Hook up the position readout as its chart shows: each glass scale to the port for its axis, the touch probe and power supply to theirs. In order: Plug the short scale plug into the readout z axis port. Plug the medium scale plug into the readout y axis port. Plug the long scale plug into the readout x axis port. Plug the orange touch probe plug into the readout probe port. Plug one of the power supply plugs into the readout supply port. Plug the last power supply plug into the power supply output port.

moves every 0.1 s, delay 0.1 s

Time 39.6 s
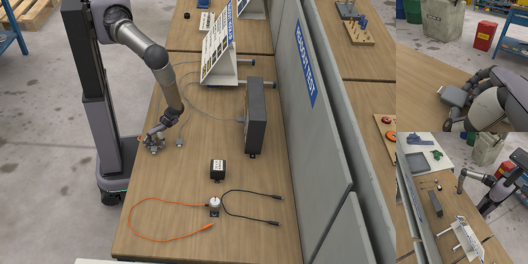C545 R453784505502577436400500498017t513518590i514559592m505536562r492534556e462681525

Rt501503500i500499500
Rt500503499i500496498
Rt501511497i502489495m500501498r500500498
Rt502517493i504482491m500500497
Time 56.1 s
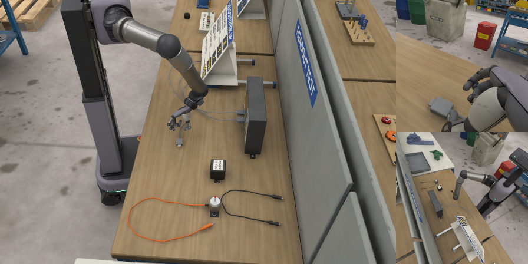C545 R480773521503577436400500495024t513514591i513564592m505536562r492534555e473676536

R500521486
R500524487
R499523491
R500518496500500500500
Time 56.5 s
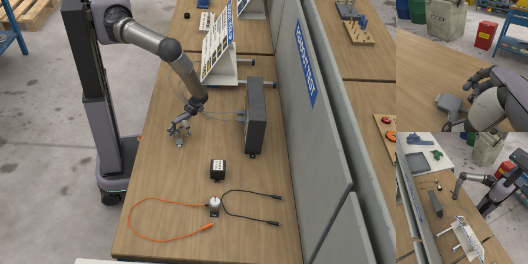C545 R480780517503577436400500495024t513514591i513564592m505536562r492534555e474682537

R499513499
hold
hold
hold
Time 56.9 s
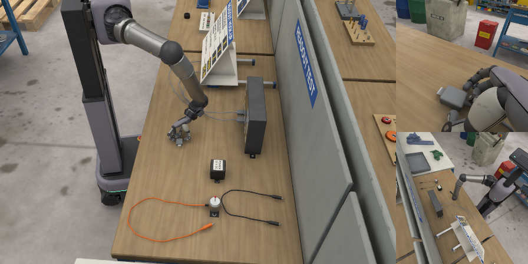C545 R480784516503577436400500496024t513514591i513564592m505536562r492534555e474685538

Rt501504500i501496500
Rt501505500i501495500
Ri501495500
Ri500495500
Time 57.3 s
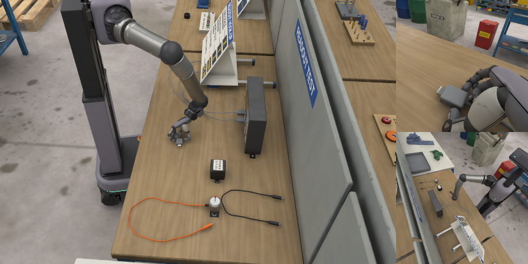C545 R480784516503577436400500495019t514517591i514561592m505536562r492534555e474685538

Ri500495500
Rt500502500i500495500
Rt500501500i500499500
Rt500507498i501492497m500500499r500500499
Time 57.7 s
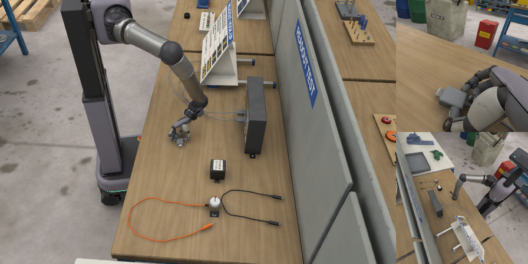C545 R480784516503577436400500495015t514519591i514557592m505536562r492534555e474685538

Rt502515494i503485492m500500497r500500497
Rt502520491i504480488
Rm500500497
Rm500500497r500500498
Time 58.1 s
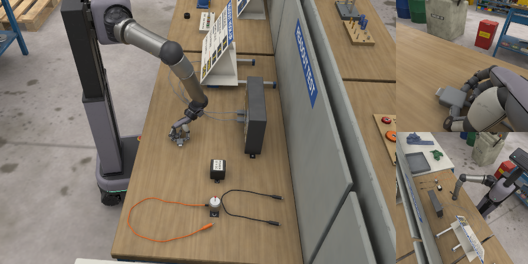C545 R480784516503577436400500495014t514520591i515556592m505536559r492534553e474685538

Rr500500498
Rm500500497r500500498
hold
Rm500500498r500500498
Rm500500498
hold
R500495500m500501498r500501498
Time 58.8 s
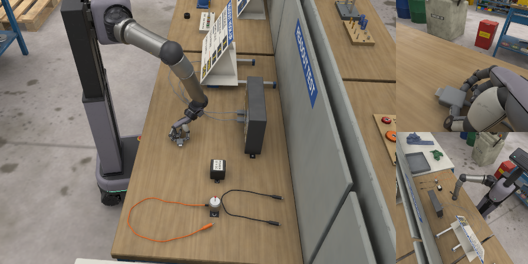C545 R480784516503577436400500495013t514521591i516556592m505536554r492534549e474685538

R500489501
R502480502500499500500
R504474506500497500500
R512475513500491500500t502519491r500501499
